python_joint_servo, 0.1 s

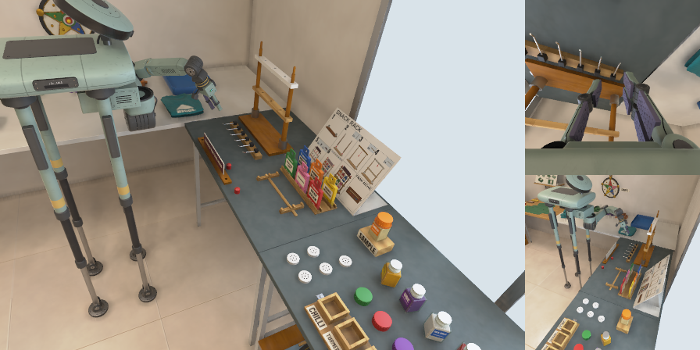R joints -92 94 64 137 90 89 115, 610 136 964, 46 7 -89, -30 95 -9, 36. Torso joints 618. Base. Camera 86 -1321 1772, 39 68 -62, 90 -43 9
arm.servo_j([-1.605, 1.644, 1.109, 2.390, 1.574, 1.547, 2.006])
arm.gripper.move(0.036)
torso.move(0.618)
base.move(0.000, 0.000, 0.000)

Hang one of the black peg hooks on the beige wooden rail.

arm.servo_j([-1.628, 1.558, 1.220, 2.390, 1.758, 1.434, 2.189])
